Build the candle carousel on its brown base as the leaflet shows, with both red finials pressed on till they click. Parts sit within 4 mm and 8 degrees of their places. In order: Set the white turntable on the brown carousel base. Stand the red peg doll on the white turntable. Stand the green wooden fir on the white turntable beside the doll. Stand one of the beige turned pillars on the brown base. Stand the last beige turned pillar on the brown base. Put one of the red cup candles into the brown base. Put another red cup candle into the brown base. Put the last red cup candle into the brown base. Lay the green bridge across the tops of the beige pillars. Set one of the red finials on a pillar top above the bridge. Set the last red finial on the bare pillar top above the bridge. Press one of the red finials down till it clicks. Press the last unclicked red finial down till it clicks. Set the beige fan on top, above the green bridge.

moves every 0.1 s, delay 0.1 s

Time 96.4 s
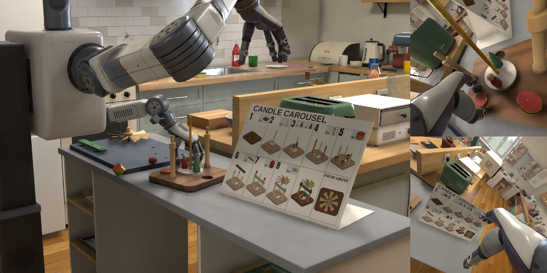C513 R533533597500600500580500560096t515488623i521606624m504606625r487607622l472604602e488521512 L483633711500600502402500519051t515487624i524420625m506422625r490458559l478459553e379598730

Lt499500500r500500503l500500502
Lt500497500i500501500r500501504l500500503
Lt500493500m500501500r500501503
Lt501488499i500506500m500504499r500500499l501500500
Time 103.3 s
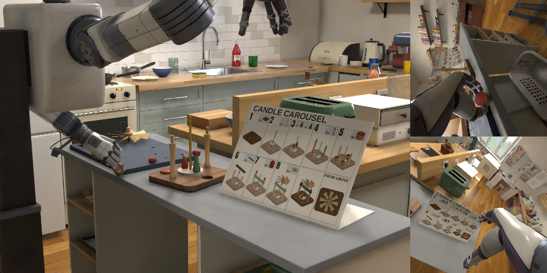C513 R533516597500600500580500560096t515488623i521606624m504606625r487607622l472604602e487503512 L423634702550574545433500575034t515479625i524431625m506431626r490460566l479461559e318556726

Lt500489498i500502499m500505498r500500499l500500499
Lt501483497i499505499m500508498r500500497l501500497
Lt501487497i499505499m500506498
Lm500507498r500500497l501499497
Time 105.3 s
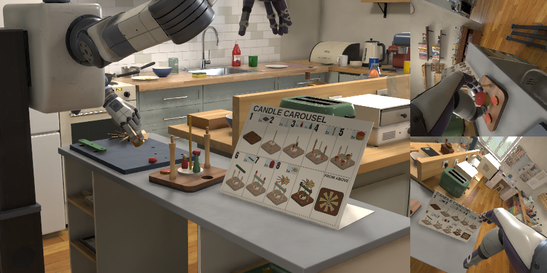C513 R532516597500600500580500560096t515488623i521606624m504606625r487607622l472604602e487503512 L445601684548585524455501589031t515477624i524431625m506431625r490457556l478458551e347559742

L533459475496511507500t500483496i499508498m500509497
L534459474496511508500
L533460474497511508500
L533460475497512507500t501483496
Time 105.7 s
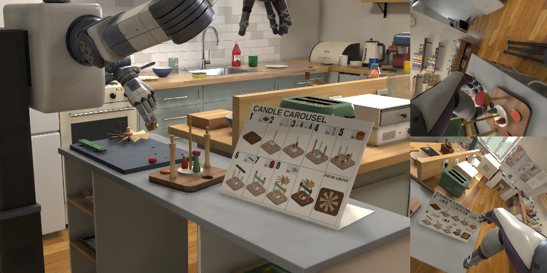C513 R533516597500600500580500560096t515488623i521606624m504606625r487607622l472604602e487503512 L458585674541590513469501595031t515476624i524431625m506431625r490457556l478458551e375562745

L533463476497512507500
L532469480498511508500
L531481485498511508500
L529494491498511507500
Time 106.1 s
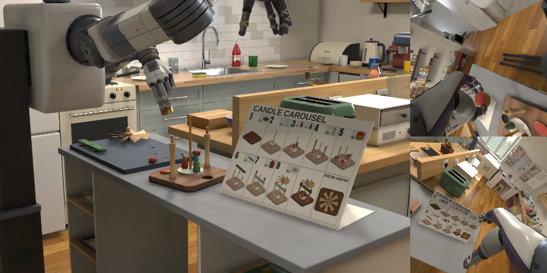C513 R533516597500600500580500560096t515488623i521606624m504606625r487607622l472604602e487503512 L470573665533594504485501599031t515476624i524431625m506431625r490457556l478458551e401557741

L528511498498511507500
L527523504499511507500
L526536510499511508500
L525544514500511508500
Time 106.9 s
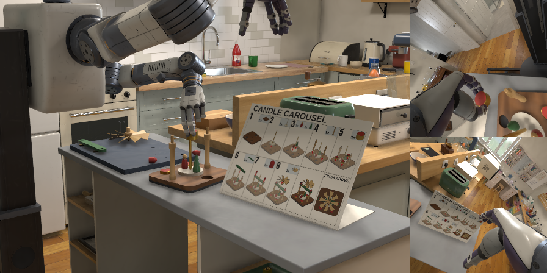C513 R533516597500600500580500560096t515488623i521606624m504606625r487607622l472604602e487503512 L490601672511599495515503599031t515477624i524431625m506431625r490457556l478458551e418562728

L525550516502511507500
L524549516502510507500
L520544513502509506500
L513537509502506504500
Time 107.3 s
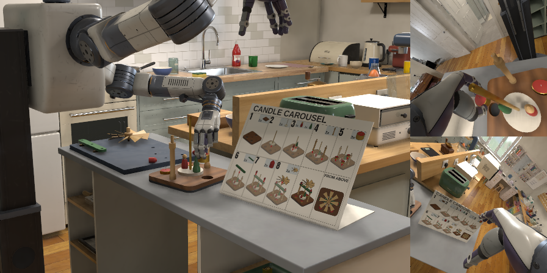C513 R533516597500600500580500560096t515488623i521606624m504606625r487607622l472604602e487503512 L499620678501600495529504596031t516477624i524431625m506431625r490457556l478458551e431563715

L507526505
L502516502501501500500
L500508501
hold
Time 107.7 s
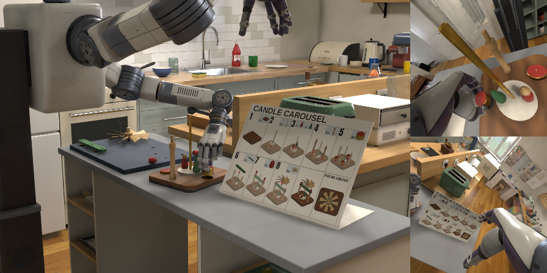C513 R533516597500600500580500560096t515488623i521606624m504606625r487607622l472604602e487503512 L500628679499600496532504595031t516477624i524431625m506431625r490457556l478458551e434563709

hold
hold
hold
L500501500500500501500e503496500
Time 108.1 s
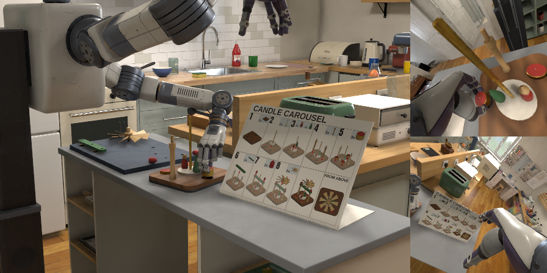C513 R533516597500600500580500560096t515488623i521606624m504606625r487607622l472604602e487503512 L500628679499600497532503595031t516477624i524431625m506431625r490457556l478458551e434563709

L500503501499500502500e505494498
L500506501e507495496
L500508500498500501500e505497494
L500509500e505498495
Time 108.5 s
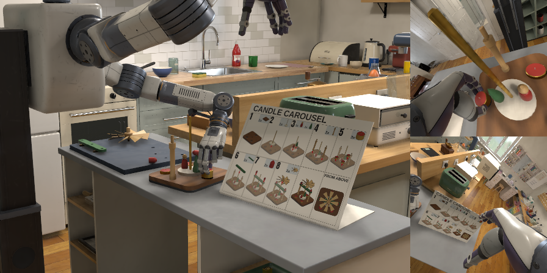C513 R533516597500600500580500560096t515488623i521606624m504606625r487607622l472604602e487503512 L500630679497600495532506595031t516477624i524431625m506431625r490457556l478458551e436562708

L500509500
L500507500
L500504500
hold
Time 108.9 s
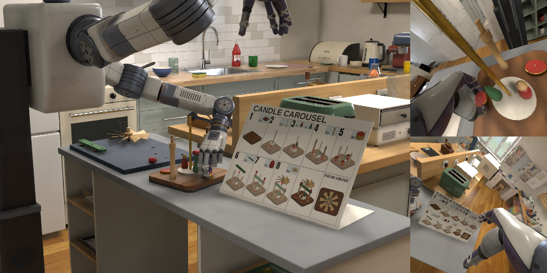C513 R533516597500600500580500560096t515488623i521606624m504606625r487607622l472604602e487503512 L500633679497600494532506595031t516477624i524431625m506431625r490457556l478458551e437562706

L500501500
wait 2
Lt501492498i499504499m500505498
Lt499500500i500501500m500501500
Lt500502500i500498500m500498500
Lt500504500i500496500m500496500
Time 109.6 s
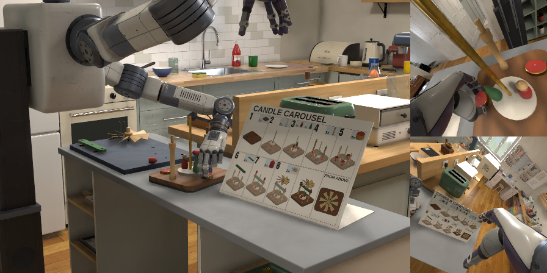C513 R532516597500600500580500560096t515488623i521606624m504606625r487607622l472604602e487503512 L500633679497600495532506595033t516478624i524430625m506430626r490457556l478458551e437562706

Lt500509500i500491500m500490500r500501502l500501501
Lt499510500i500492500r500504504l501502505
Lt499510500m500495500r500501505l500501504
Lt499508500r500501503l501502504
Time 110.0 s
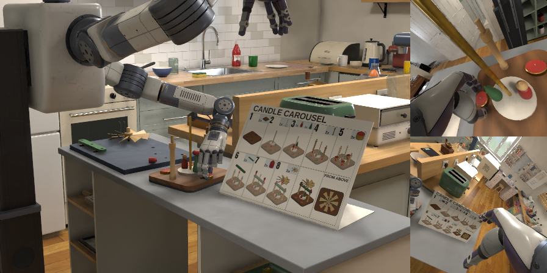C513 R532516597500600500580500560096t515488623i521606624m504606625r487607622l472604602e487503512 L500633679497600495532506595048t516484624i524422625m506421626r490459559l479460553e437562706

Lt499506500r500499504l500501504
Ll501501504
Lr500499503l500499503
Lt499502501r500500502l500500502
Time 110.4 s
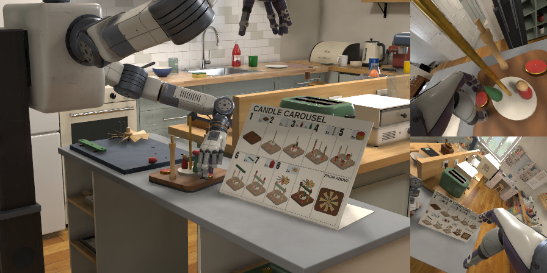C513 R532516597500600500580500560096t515488623i521606624m504606625r487607622l472604602e487503512 L500633679497600495532506595053t515488624i524421625m506421625r490458564l478461559e437562706

Ll500500501
Lt499501501r500501501
Lt499501500r500501501
Lt499500500
L500498500e501496503
L500492500500500500500t499500500
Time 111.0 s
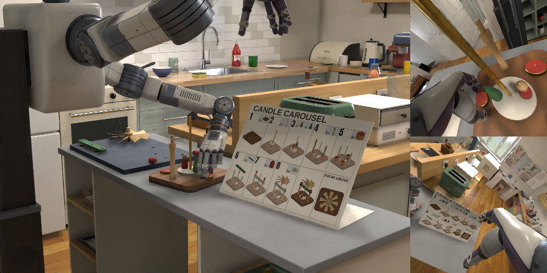C513 R532516597500600500580500560096t515488623i521606624m504606625r487607622l472604602e488503512 L500632679497600495532506595052t515488625i524421625m506421625r490460566l478461560e437561707

L501483501500499500500t500498500
L502474503500498500500
L506465508500493500500
L511459513500489500500
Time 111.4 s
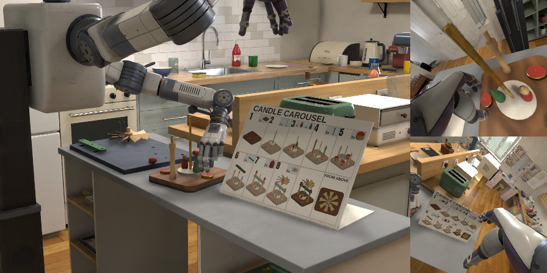C513 R533516597500600500580500560096t515488623i521606624m504606625r487607622l472604602e488503512 L501623680498600495528505596051t515486625i524421625m506421625r490460566l478461560e436558712

L516454519500484500500
L519451522500481500500e496477521
L520450523500479500500
L519451523501479500500
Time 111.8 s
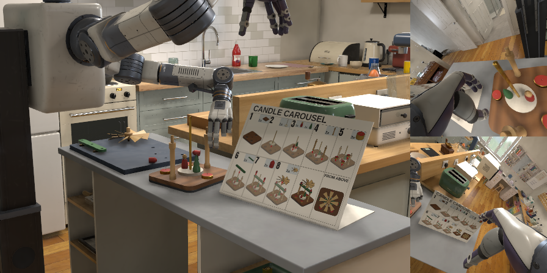C513 R533516597500600500580500560096t515488623i521606624m504606625r487607622l472604602e487503512 L508604689499600495504505600051t515486625i524421625m506421625r490460566l478461560e434549721

L514455523500479500500
L507461524500480500500
L496473526500480500500
L486482527501479500500e466494533
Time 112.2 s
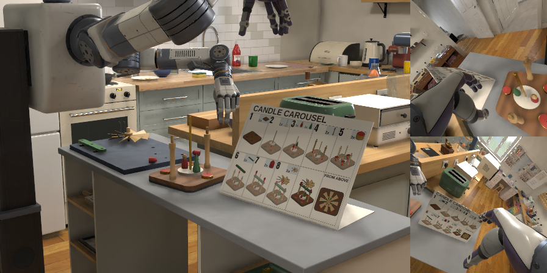C513 R533516597500600500580500560096t515488623i521606624m504606625r487607622l472604602e487503512 L512588698500600495476504597051t515486625i524421625m506421625r490460566l478461560e429544729

L473494528501479500500e454500537
L463502530500479500500e445505537
L455510531500480500500e438508534
L452512531500480500500
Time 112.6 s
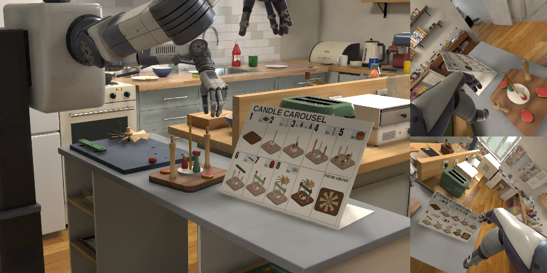C513 R533516597500600500580500560096t515488623i521606624m504606625r487607622l472604602e488504512 L499588710501600497449504586051t515486625i524421625m506421625r490460566l478461560e408545743

L451514530500480500500
L451514530500479500500
L452514530500480500500
L452514530500480500500
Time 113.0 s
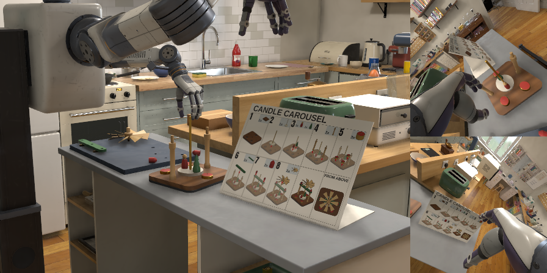C513 R533516597500600500580500560096t515488623i521606624m504606625r487607622l472604602e488504512 L479593722502600498427503568051t515486625i524421625m506421625r490460566l478461560e382546751

L452514531500480501500e438490505
L451514531500479501500
L452513531500480501500
L451514530500480501500
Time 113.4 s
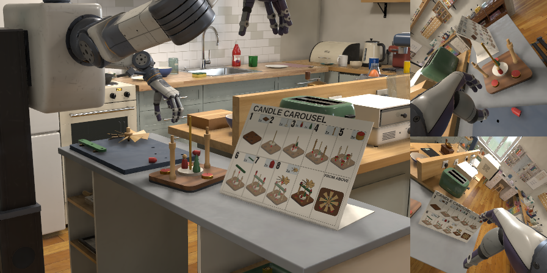C513 R533516597500600500580500560096t515488623i521606624m504606625r487607622l472604602e488504512 L460599734502600498411503545051t515486625i524421625m506421625r490460566l478461560e358542751

L452513530501480500500
L452514530501480500500
L452514530500480501500
L452514531500479501500
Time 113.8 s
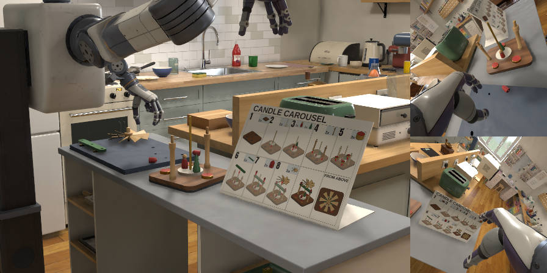C513 R533516597500600500580500560096t515488623i521606624m504606625r487607622l472604602e487503512 L440604746502600500402502519051t515486625i524421625m506421625r490460566l478461560e338535747

L452514531500479501500
L452514531500480501500
L452514530500480501500
L451513530500480500500
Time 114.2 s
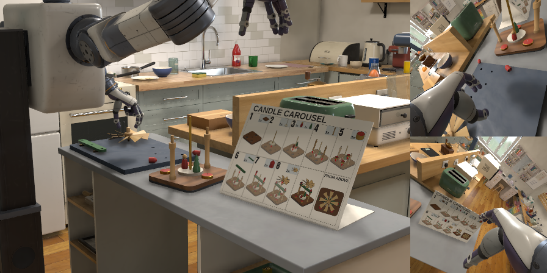C513 R533516597500600500580500560096t515488623i521606624m504606625r487607622l472604602e487503512 L421610758501600500400501490051t515486625i524421625m506421625r490460566l478461560e325526741

L451514531501479500500
L452513531500479501500
L452514531500480501500
L452514531500480501500
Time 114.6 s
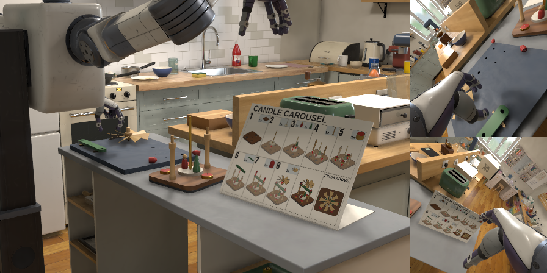C513 R533516597500600500580500560096t515488623i521606624m504606625r487607622l472604602e487503512 L404614769501600500406501466051t515486625i524421625m506421625r490460566l478461560e320519738

L453514530500480501500
L456514528500481501500e494497495
L469516520500487500500e497503498
L485516510501494500500
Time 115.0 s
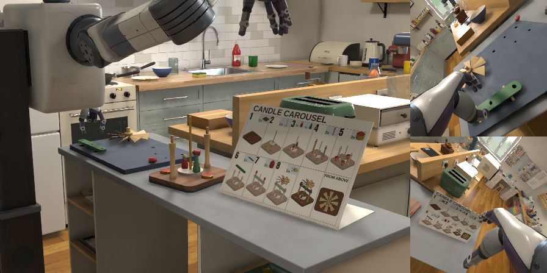C513 R533516597500600500580500560096t515488623i521606624m504606625r487607622l472604602e487503512 L385621781500600500419500441051t515486625i524421625m506421625r490460566l478461560e316516735

L496511503
hold
L500500501
hold
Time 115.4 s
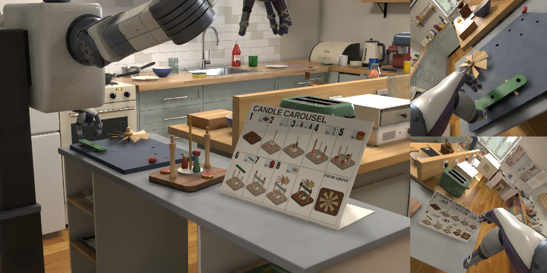C513 R533516597500600500580500560096t515488623i521606624m504606625r487607622l472604602e487503512 L384624782500600501420500440051t515486625i524421625m506421625r490460566l478461560e317517735

hold
L500503500t501497500i499502500m500502500
L500507500t501491499i499504500m500504499r500500498l501499498
L500512500499499500500t500496499i500502500m500502499r500501500l501500500
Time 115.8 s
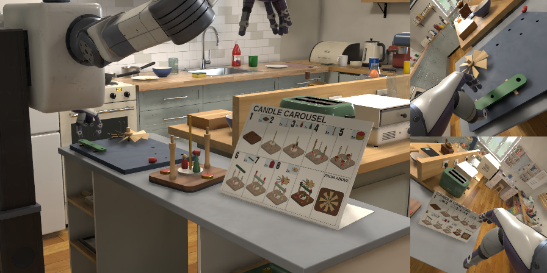C513 R533516597500600500580500560096t515488623i521606624m504606625r487607622l472604602e487503512 L384625782500600501420500440046t515483625i523422625m506423625r490460565l479461559e317518735

L500516500t500501500m501500500r500500501
L500516500500499500500m500499500l500500501
L500514500
L500510501
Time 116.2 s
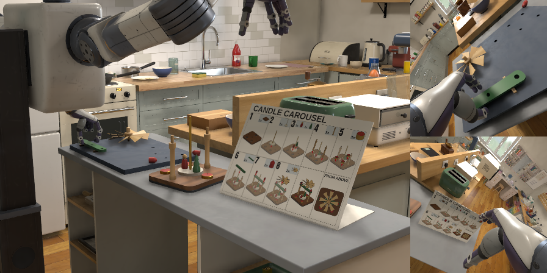C513 R533516597500600500580500560096t515488623i521606624m504606625r487607622l472604602e487503512 L384631782500600500421500439046t515483624i524423625m506423625r490460566l479461560e319522737

L500507500
hold
hold
hold
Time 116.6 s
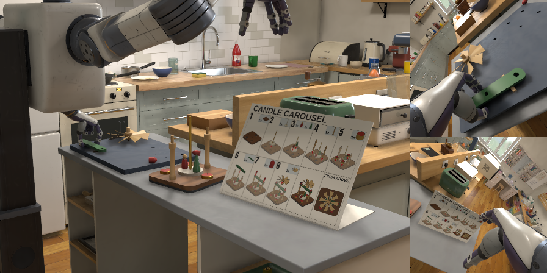C513 R533516597500600500580500560096t515488623i521606624m504606625r487607622l472604602e487503512 L384633782500600500421500439046t515484625i524423625m506423625r490460566l479461560e320523738

Lt500494500i500505500m500504501
hold
Li500505500m500504500
Lt500495500i500505500m500506500
Lt500496500i500505500
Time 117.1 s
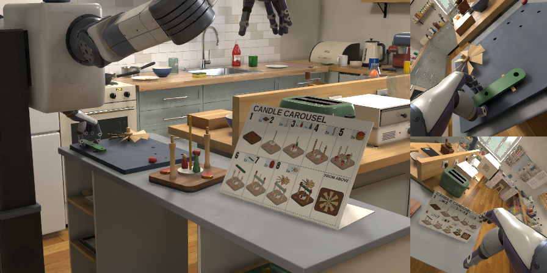C513 R533516597500600500580500560096t515488623i521606624m504606625r487607622l472604602e487503512 L384633782500600500421500439034t515478625i524429625m506428625r490460566l479461560e320523738

Lt500496500i500505500m500505500
Lt500495500i500505500m500505500
Lt500500499i499500500m500506500
Lt500495499i499503499m500502499
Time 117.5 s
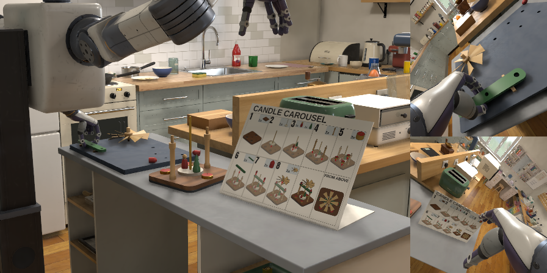C513 R533516597500600500580500560096t515488623i521606624m504606625r487607622l472604602e487503512 L384633782500600500421500439028t515476625i524433626m506433626r490460566l479461560e320523738

L500501500t501483496i499507498m500506497r500500498l500500498
Lt502472491i499512496m500510495r500500497
Lt503470490i499514496m499513495r500500497l501500497
Li498515496r500500497
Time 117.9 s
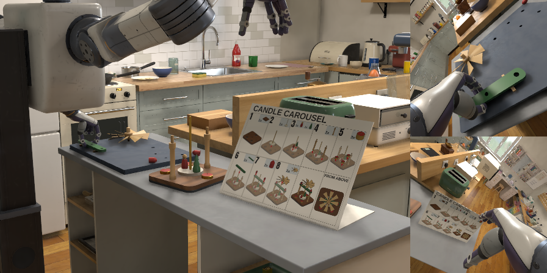C513 R533516597500600500580500560096t515488623i521606624m504606625r487607622l472604602e487503512 L384633782500600500421500439025t515473624i524434625m506434625r490460564l479461557e320523738

Lr500500497l501499497
Lr500500497
Lr500500497l500500498
Lr500500497l500500498
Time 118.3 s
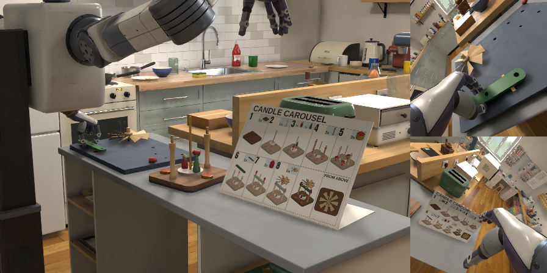C513 R533516597500600500580500560096t515488623i521606624m504606625r487607622l472604602e487503512 L384633782500600500421500439024t515473624i523434625m506434625r490460561l479460555e320523738

hold
L500498500r500499498l500499498
L500494500
L502487498500501500500
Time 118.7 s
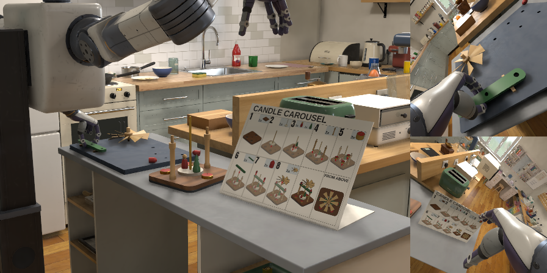C513 R533516597500600500580500560096t515488623i521606624m504606625r487607622l472604602e487503512 L384632782500600500421500439025t515473624i523434625m506434625r490459558l479459552e320523738

L506481494500503500500r499499499l500499499
L516478486500506500500
L528478477500510500500
L538480470500514500500r500499499
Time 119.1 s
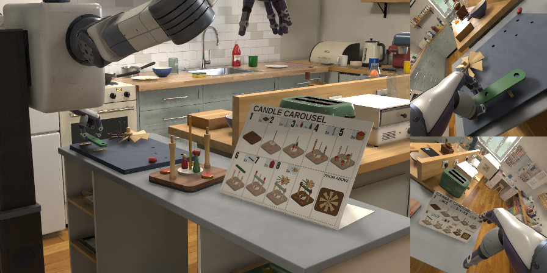C513 R532516597500600500580500560096t515488623i521606624m504606625r487607622l472604602e487503512 L390624777500600500416500445024t515473624i523434626m506434625r490458557l478458551e318519736

L542481467500515500500
L543482465499516500500
L543481465499516500500
L542481465500516500500
